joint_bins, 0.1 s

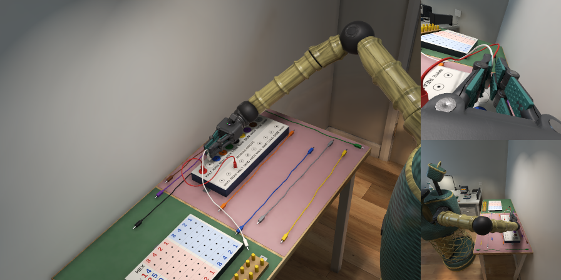R joints 116 45 33 94 48 -51 45, 829 -174 108, 24 97 -9, 97 -24 0, 10. Torso joints 521. Base. Camera 189 974 1270, 37 -67 -65, -90 -42 -9

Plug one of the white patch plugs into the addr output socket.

126 128 128 128 128 128 127 0 128 128 128 128
